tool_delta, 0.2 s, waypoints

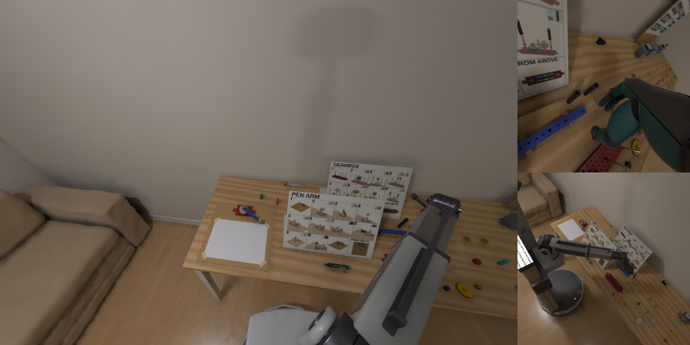R 762 742 423, -14 99 -9, 94 16 31, 40, tips 15 20 122, 24 75 123, 7 75 123, -8 32 78, -18 32 71. Base. Camera 872, 0 68 73, 100 0 0

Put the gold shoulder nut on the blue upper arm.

R450540521494506531501t500500500i500500500m500500500r500500499l501500500 B500500500
